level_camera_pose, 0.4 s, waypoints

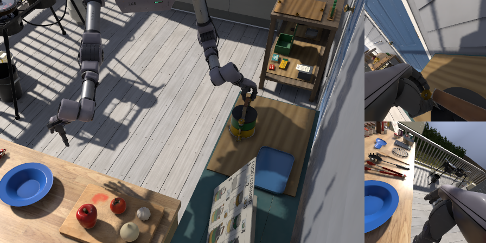R -506 1239 1133, -1 99 -13, -64 9 76, 96, tips 15 -12 123, 26 105 124, 5 106 125, -16 106 122, -40 102 103. L 343 1345 1490, 10 98 -15, -83 -1 -56, 23, tips 16 -29 124, 22 -66 125, 5 -67 125, -11 -40 65, -27 -38 59. Base. Camera 1500, 0 71 70, 100 -1 0
R374810533499599487436509576096t500500500i500500500m500500500r500500500l500500500 L586836623510598485417499444023t500500500i500500500m500500500r500500500l500500500 B500500500

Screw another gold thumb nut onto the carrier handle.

R374810534499599487436509576096 L586837623498598483401500513005t501482495i499508498m500510497r500500496l500500497
